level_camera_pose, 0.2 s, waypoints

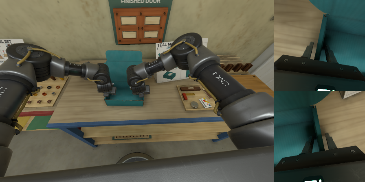R 45 592 448, 18 89 43, 98 -19 -2, 40. L -205 592 454, -16 89 43, 98 19 -2, 40. Base. Camera 619, 0 78 62, 100 0 0
R511648362518589543598481498040 L449648363484589543598519498040 B500500500

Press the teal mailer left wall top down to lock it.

R511647362509589545600491498041 L449647364493589545600509498040
